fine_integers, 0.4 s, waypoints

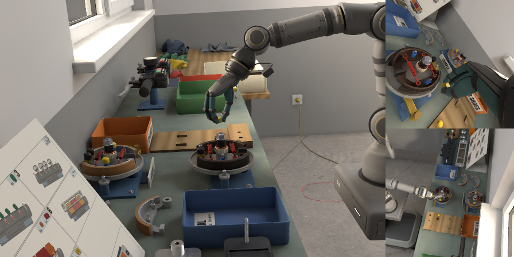R 516 39 118, 5 3 -100, 92 39 6, 8, tips 13 29 105, 20 49 105, 5 50 106. Base. Camera 553 1071 463, 3 -94 -34, -100 -1 -5
51646,3932,11814,17159,25942,780,752,1272,2940,10478,1999,4930,10507,528,4975,10556,0,0,0

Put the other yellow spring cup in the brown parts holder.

51716,-6793,6871,16701,26257,808,0,1370,4030,10157,1895,4432,10330,486,4405,10328,19,5,-3
